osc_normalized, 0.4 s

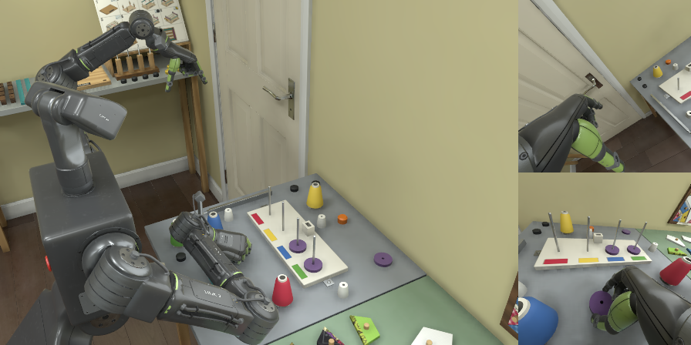R 380 63 15, 22 38 -90, 86 -50 0, 29, tips 16 15 124, 15 75 125, 6 44 71, -10 41 63, -21 39 57. L 411 453 370, 0 0 -100, -100 0 0, 72, tips 15 12 123, 15 -106 124, 6 -44 74, -10 -40 66, -21 -39 60. Base. Camera -3 -930 978, 35 76 -55, 90 -44 -3

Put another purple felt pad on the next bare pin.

[0.097, 0.009, 0.315, 0.000, 0.001, -0.007, 0.71, 0.000, 0.007, -0.002, -0.001, -0.011, -0.001, 0.000, 0.000, -0.019, 0.001, -0.001, -0.022, -0.003, 0.001, -0.014, 0.000, 0.000, 0.000, 0.000, 0.000, 0.000, -0.50, 0.000, 0.000, 0.000, 0.000, 0.000, 0.000, 0.000, 0.000, 0.000, 0.000, 0.000, 0.000, 0.000, 0.000, 0.000, 0.000, 0.000, 0.000]
